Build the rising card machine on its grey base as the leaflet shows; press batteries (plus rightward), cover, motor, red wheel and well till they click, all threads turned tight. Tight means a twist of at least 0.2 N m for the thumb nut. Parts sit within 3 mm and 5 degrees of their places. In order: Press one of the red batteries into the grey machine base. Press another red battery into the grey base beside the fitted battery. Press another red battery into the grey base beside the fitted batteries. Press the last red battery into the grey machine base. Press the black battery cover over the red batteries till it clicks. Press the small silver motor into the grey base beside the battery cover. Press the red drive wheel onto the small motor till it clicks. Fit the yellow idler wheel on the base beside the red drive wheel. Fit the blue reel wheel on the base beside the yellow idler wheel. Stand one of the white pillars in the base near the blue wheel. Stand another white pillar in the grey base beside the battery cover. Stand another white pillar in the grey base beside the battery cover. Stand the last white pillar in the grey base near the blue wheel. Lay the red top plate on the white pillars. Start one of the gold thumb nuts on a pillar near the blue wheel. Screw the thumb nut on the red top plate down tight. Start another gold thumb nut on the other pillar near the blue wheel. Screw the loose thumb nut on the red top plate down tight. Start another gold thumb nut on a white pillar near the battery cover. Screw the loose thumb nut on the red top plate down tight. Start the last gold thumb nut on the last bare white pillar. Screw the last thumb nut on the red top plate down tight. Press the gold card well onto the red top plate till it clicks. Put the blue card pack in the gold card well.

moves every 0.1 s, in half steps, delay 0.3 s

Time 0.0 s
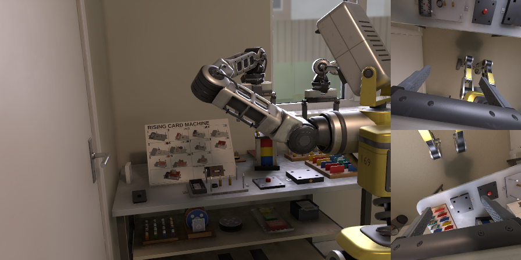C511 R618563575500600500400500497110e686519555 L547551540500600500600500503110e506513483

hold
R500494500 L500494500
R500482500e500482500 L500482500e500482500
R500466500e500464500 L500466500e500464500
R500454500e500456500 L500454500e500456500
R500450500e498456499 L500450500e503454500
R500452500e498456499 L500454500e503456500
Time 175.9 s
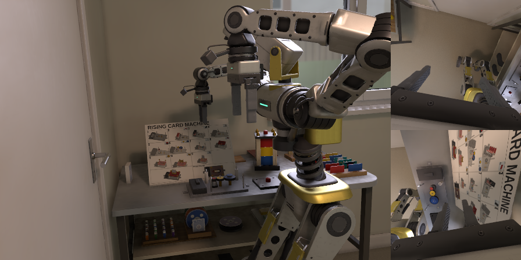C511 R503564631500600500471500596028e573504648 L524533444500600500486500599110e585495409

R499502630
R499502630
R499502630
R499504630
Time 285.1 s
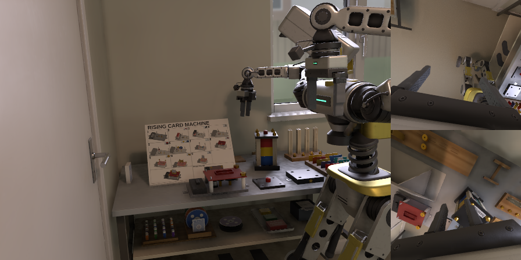C511 R558568679491600499566507575038e632515657 L574532452500600500486500599110e634495417

R501516527499494493500
R499506508
R498502501
hold
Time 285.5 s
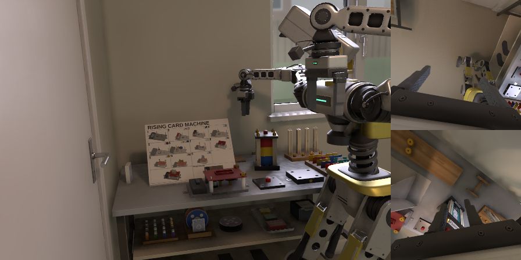C511 R562571699498600500556501583038e624518660 L574532452500600500486500599110e634495417

hold
hold
hold
R497500500
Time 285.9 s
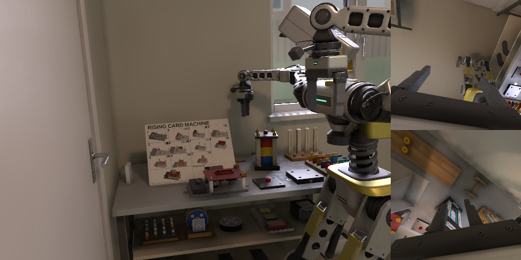C511 R562572701500600500555500584038e622519661 L574532452500600500486500599110e634495417

hold
hold
hold
B505500500
B514500501
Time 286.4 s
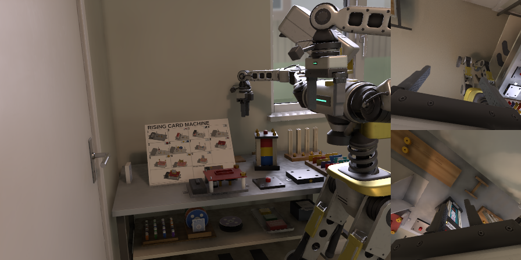C511 R562572701500600500555500584038e622519661 L574532452500600500486500599110e634495417

B527500501
B538500502
B548500502
B555500503
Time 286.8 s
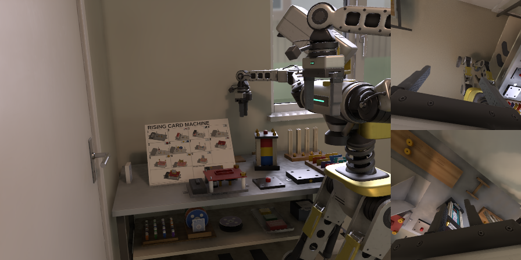C511 R558572700499600500555501584038e619519660 L570532451500600500486500599110e632495416

B561500503
B563500503
B562500503
B559501503
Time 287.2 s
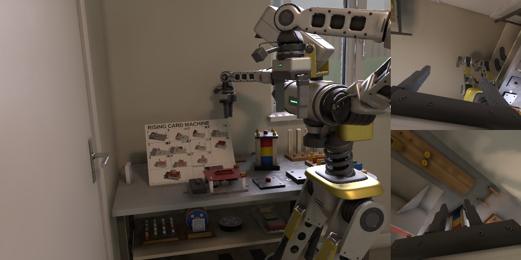C511 R535572696500600500554501584038e599519657 L549532447500600500485500599110e613495414

B553501503
B546500503
B536500502
B524500501
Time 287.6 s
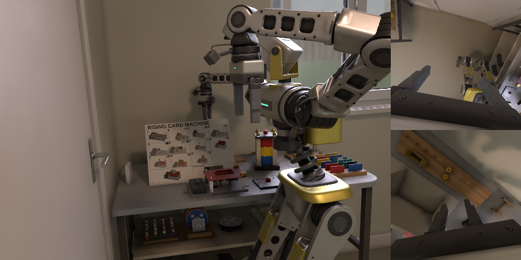C511 R506572691500600500553500585038e570519653 L523533443500600500484500599110e587495409

B512500500
hold
hold
hold
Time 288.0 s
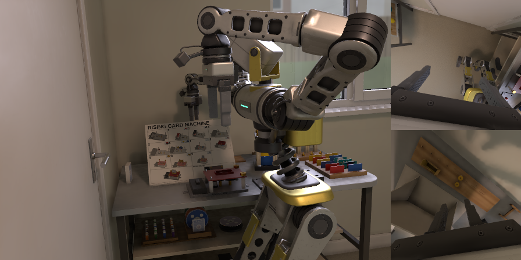C511 R491572689500600500553500585038e553519650 L509533440500600500484500599110e571495407

hold
hold
hold
hold
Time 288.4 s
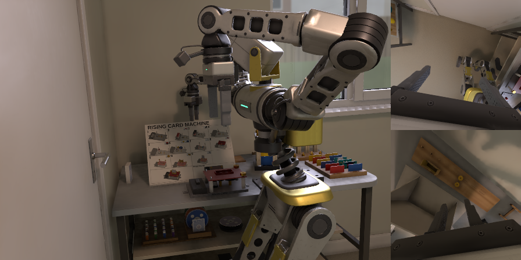C511 R491572689500600500553500585038e552519650 L509532440500600500484500599110e571495407

R504506502
R507520502
R507554502500502500500
R504588502
R503606500500502500500
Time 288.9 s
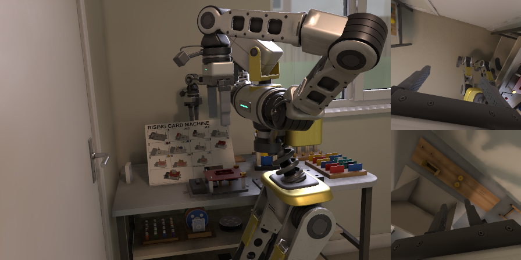C511 R492573689500600500553500585038e553519650 L509533440500600500484500599110e571495407

R500612500
R500614500
R500612500
R501604502e468530507
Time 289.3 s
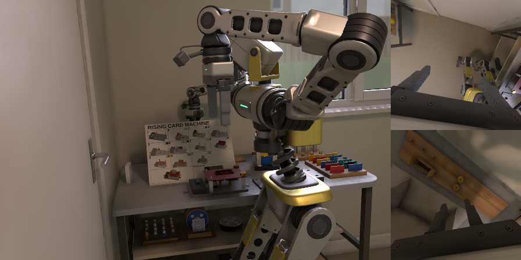C511 R493593689500600500554500584038e552521651 L509532440500600500484500599110e571495407

R501592502e468528504
R500568500e472522503
R502546499
R500522500
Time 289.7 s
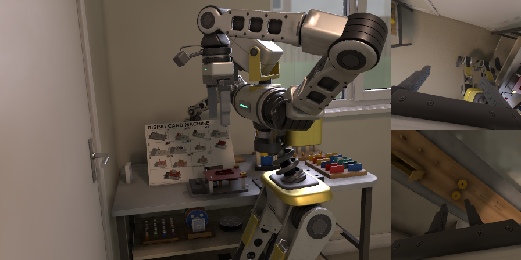C511 R493617689500600499554501584038e545527652 L509532440500600500484500599110e571495407

hold
hold
hold
R500500500
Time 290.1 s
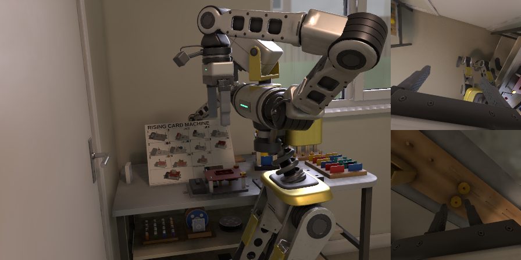C511 R493625689500600500554500584038e540530653 L509533440500600500484500599110e571495406

hold
R503500500
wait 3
R500514500
R500526500
R499528498
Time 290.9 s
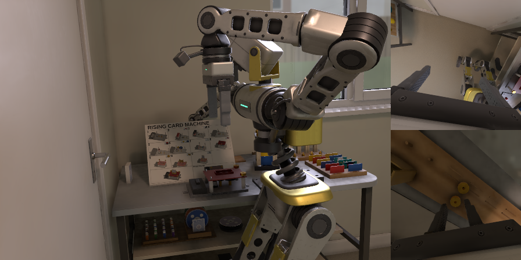C511 R493625689500600500554500584038e541530653 L509532440500600500484500599110e571495406

R500522500
R500512500
hold
hold
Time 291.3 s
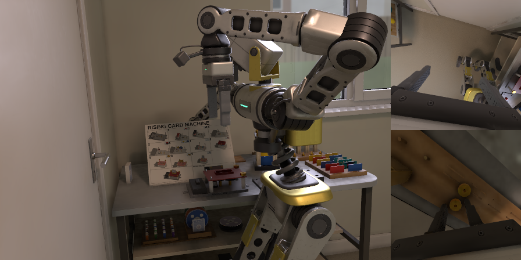C511 R493630689500600500554501584038e538532653 L509532440500600500484500599110e571495406

R500500500502500499462
hold
hold
hold
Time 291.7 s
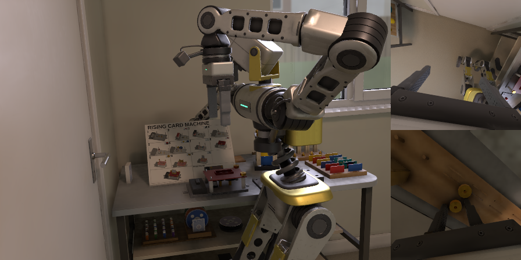C511 R493631689500600500554500584037e537532653 L509532440500600500484500599110e571495406

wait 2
R500478500
R500452500
R502424499
R500404500
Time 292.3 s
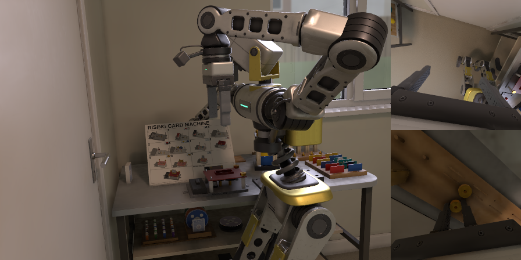C511 R493631689500600500554500584024e537532653 L509532440500600500484500599110e571495406

R500390500e550474493
R500384500
R500382500
R499384498
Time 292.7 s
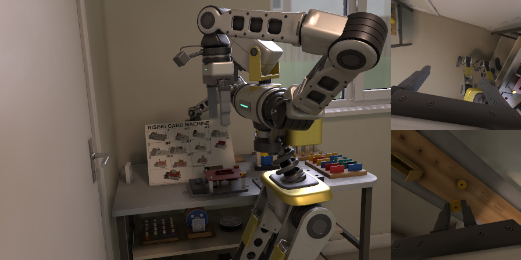C511 R493613689500600501554499584024e545527652 L509533440500600500484500599110e571495407

R499390498
R500400500
R500424500e503492498
R500452500
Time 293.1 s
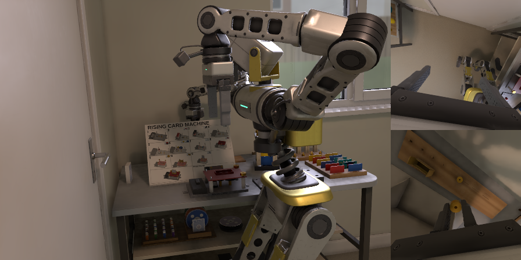C511 R493587689500600501554499584024e553521651 L509532440500600500484500599110e571495407

R499478498498500501500
hold
hold
hold
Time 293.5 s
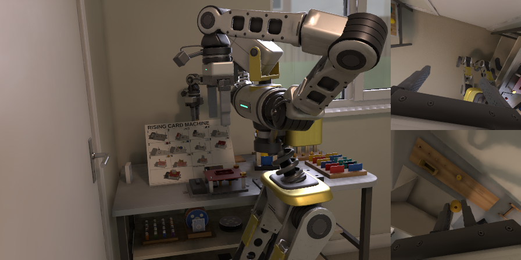C511 R493572689500600500554500584024e554518650 L509532440500600500484500599110e571495407

B495500500
B483500499
B468500498
B455500498
B449500498
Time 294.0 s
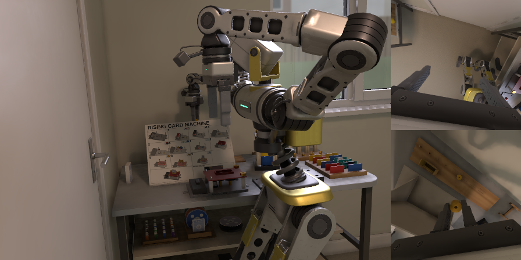C511 R493572689500600500554500584024e555518650 L509533440500600500484500599110e571495407

B450500498
B459500498
B472500498
hold
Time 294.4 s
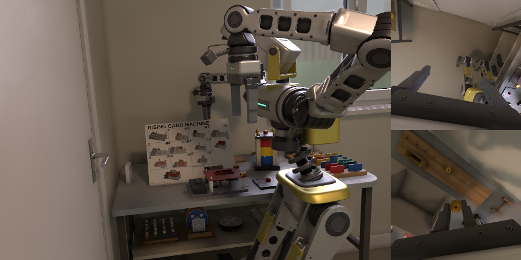C511 R512572693500600500555500584024e573518653 L527532443500600500484500599110e588495410

hold
hold
hold
hold
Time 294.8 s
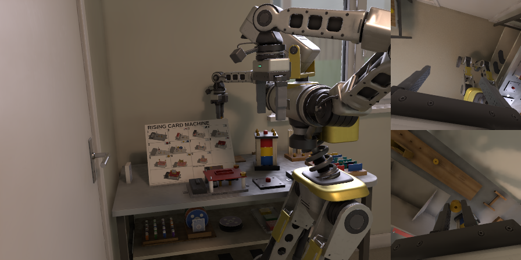C511 R527572695499600500555500583024e587518655 L540532446499600500485500599110e600495412

hold
hold
hold
hold
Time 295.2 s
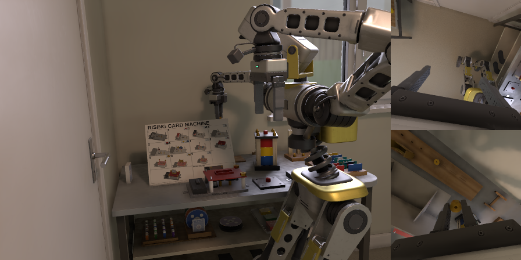C511 R525572695500600500555500583024e585518655 L538532446500600500485500599110e600495411

R499482496504486505500
R498464487508468511500
R493456458511446514500
R489456428511428514500
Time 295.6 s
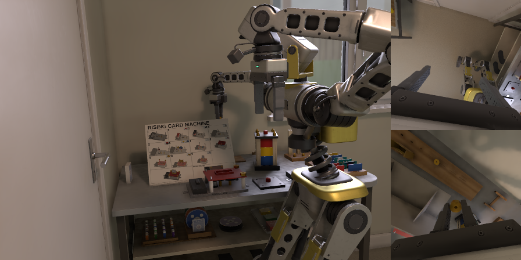C511 R525572695500600500555500583024e586518655 L538532446500600500485500599110e600495411

R486472408508418511500
R483488398504416509500e534516492
R482496393503414508500e525522496
R482500393505414506500e516518498
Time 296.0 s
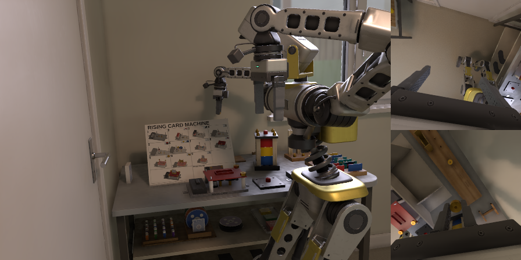C511 R524563686489599506520497598024e595516652 L538532446500600500485500599110e600495411

R482500393506414505500e504516502
R482500393505414504500e493520508
R482502393504414499500
R482502393505414494500
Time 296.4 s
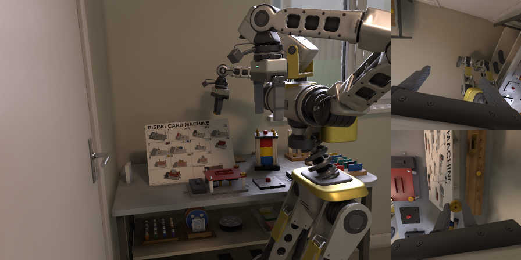C511 R520562663481598501457491590024e601519650 L538532446500600500485500599110e600495411

R482500393504416492500
R483500395504416492500
R483500395505414494500
R482500393505414496500
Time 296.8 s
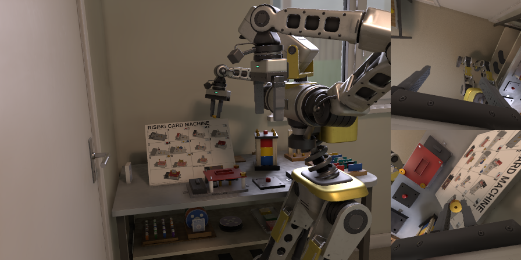C511 R516562640483598493411488544024e596522653 L539532446500600500485500599110e600495411

R482500393504414499500
R483502395504414502500
R482508396502416503500
R484518399501416504500
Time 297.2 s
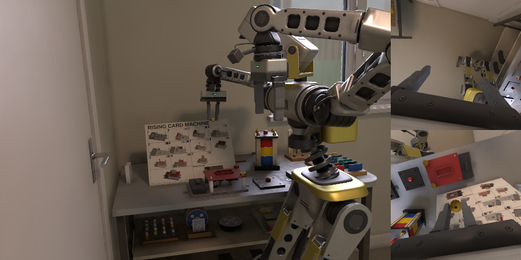C511 R513562616494599490402492480024e576526657 L538532446500600500485500599110e600495411

R486546415504414505500e406534468
R489574433507414502500e431532472
R492592453508414501500
R494600469508414501500
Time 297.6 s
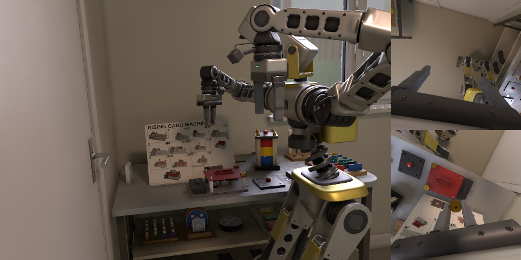C511 R509564594498600490436492424024e548536654 L538532446500600500485500599110e600495411

R498604481507414502500
R499604488502416503500
R500600493502418503500
R499592496502424503500
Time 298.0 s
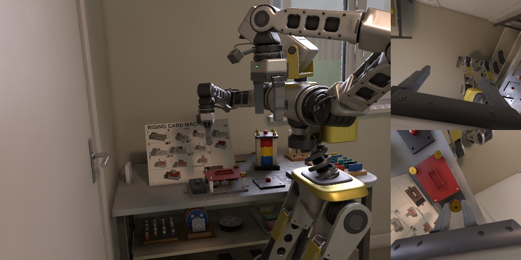C511 R507583582502600497496497400024e536544648 L538533446500600500485500599110e600495411

R499570498501442504500
R498546501500462503500
R500522500500480500500
hold
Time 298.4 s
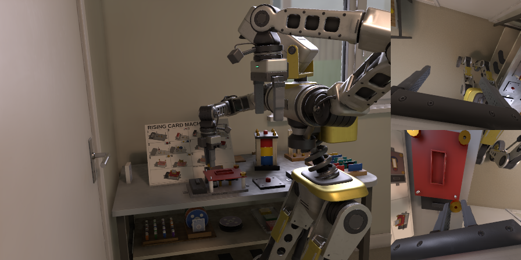C511 R507605580501600500555499417024e536551646 L538532446500600500485500599110e600495411

hold
hold
hold
hold
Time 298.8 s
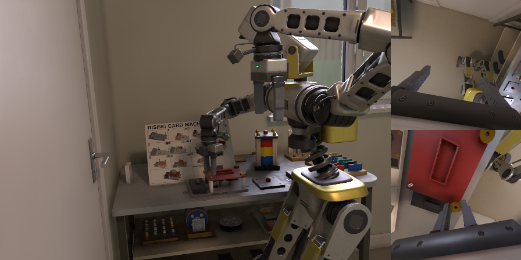C511 R507612580500600500570500428024e536553646 L538532446500600500485500599110e600495411

R498498501
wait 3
R500506500
R500512500
R499514498
R500512500
R500514500
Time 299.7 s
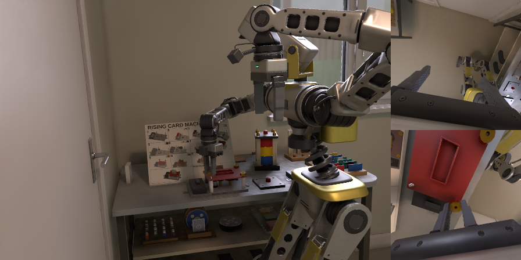C511 R507612580500600500569500428024e536553646 L538532446500600500485500599110e600495411

R500514500501508502500
R500508500500550500500
R500502500498594501500
R500504500500614500500
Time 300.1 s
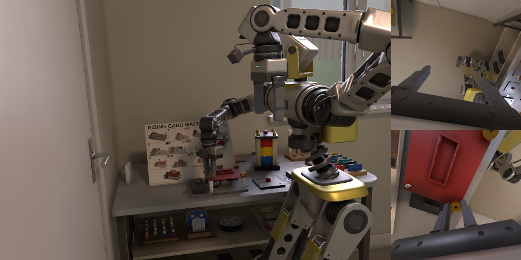C511 R507615580500600500569500428024e536554646 L538532446500600500485500599110e600495411

R500504500500618500500
R500502500500618500500
R500502500500618500500
R499502498498620501500
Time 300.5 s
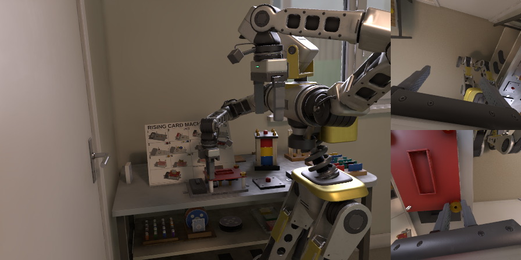C511 R507615580500600500518500402024e537556645 L539532446500600500485500599110e600495411

R499502498498620501500e502504499
R499502498500618500500
R499502498500618500500
R499502498500620503500
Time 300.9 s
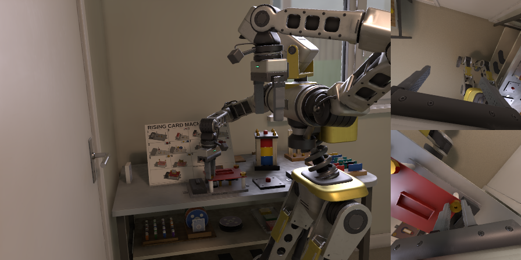C511 R507616580500600500435500424024e538557645 L539532446500600500485500599110e600495411

R499502498500620503500
R499502498500618500500
R499502498500618500500
R499502498498618501500
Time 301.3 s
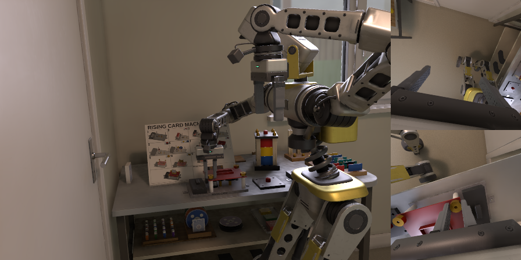C511 R507616580500600500400500503024e538559645 L539532446500600500485500599110e600495411

R499502498498620501500
R497502500500620500500
R497502500500618500500e502508496
R497502500501618502500
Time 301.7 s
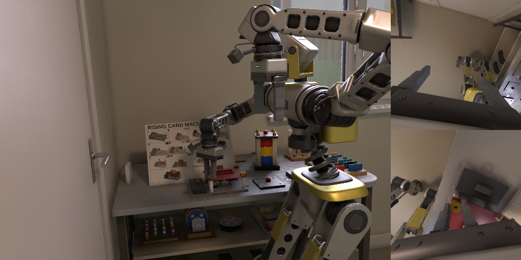C511 R507616580500600500440500580024e539561645 L539532446500600500485500599110e600495411

R497502500501620502500
R497502500500620500500
R497502500500618500500
R497502500501618502500
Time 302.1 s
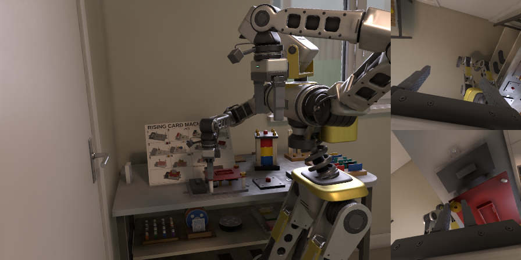C511 R507616580500600500524500597024e540563644 L539532446500600500485500599110e600495411

R497502500501612502500
R498502501500570500500
R498502501500526500500
hold
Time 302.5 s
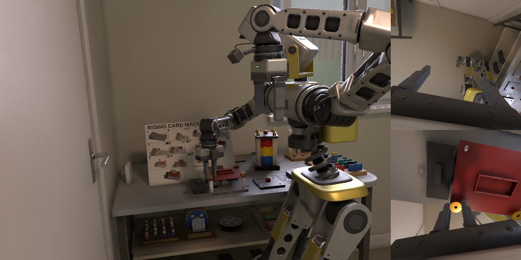C511 R507616580500600500591500542024e542567643 L539532446500600500485500599110e600495411

hold
R498502501500500500510
R498502501500500500508
hold
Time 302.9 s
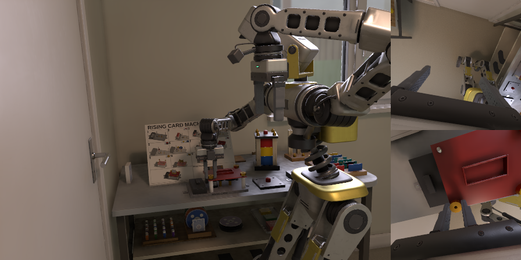C511 R507616580500600500599500512024e542568642 L539532446500600500485500599110e600495411

hold
R500500500500492500500
R500500500500450500500
R499500498500406500500
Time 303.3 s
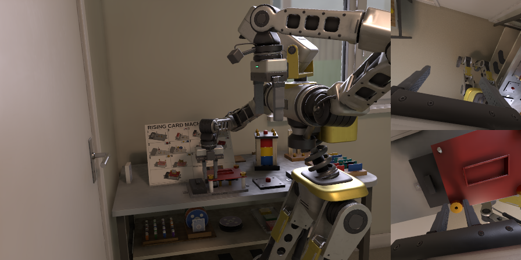C511 R507616580500600500599500512032e542568642 L538532446500600500485500599110e600495411

R499500498500388500500
R500500500500384500500
R501500502500382500500
R500500500500382500500
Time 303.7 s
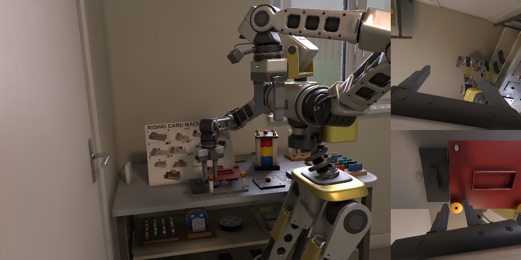C511 R507616580500600500588500547032e541567643 L538532446500600500485500599110e600495411

R500500500500382500500
R500500500500382500500
R500500500500384500500
R500500500500384500500
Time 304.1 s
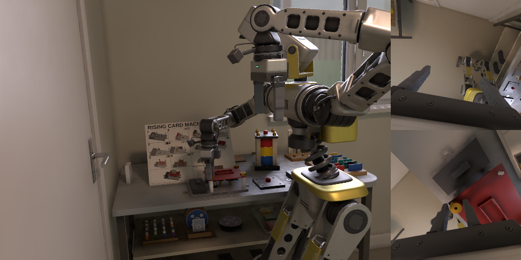C511 R507616580500600500519500598032e540564644 L538532446500600500485500599110e600495411

R500500500500382500500
R502500499500382500500
R500498500500384500500
R500500500502384499500
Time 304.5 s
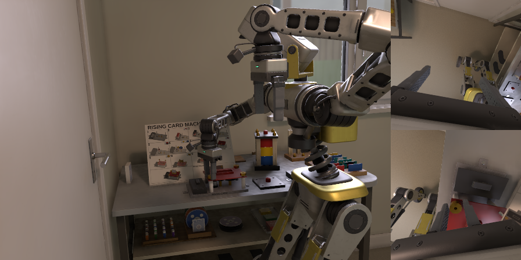C511 R506616580500600500436499577032e539561645 L538532446500600500485500599110e600495411

R500500500502382499500
R500500500500382500500
R500500500500382500500
R500500500500382500500
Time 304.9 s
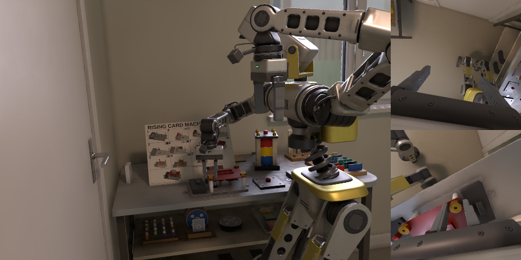C511 R507616580500600500400500498032e538559645 L538532446500600500485500599110e600495411

R500500500500384500500
R500500500502384499500
R500500500502382499500
R500500500500390500468
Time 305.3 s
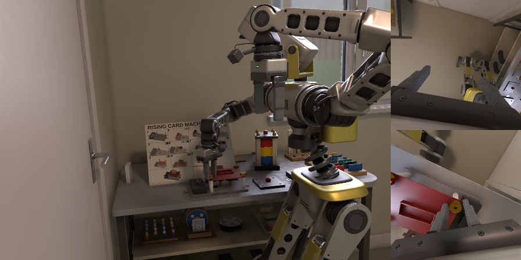C511 R507616580499600500439500421032e538557645 L538532446500600500485500599110e600495411

R500500500500432500500
R500500500
hold
R500500500500508500500
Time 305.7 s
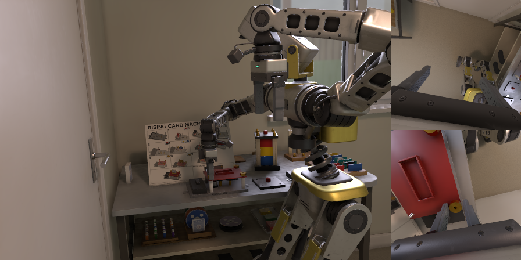C511 R507616580500600500521500402027e537556645 L538533446500600500485500599110e600495411

R500500500500550500500
R500500500500594500500e499502498
R500500500500614500500
R500500500500616500500
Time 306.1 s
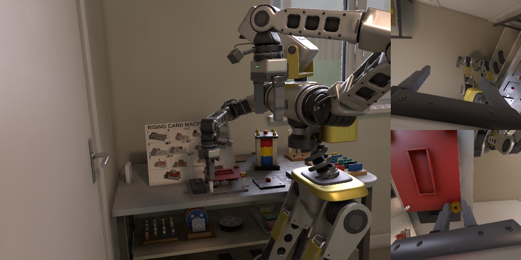C511 R507616580500600500529500404024e537556645 L538532446500600500485500599110e600495411

R500500500500616500500
R499500498500618500500
R499500498498618501500
R499500498498618501500
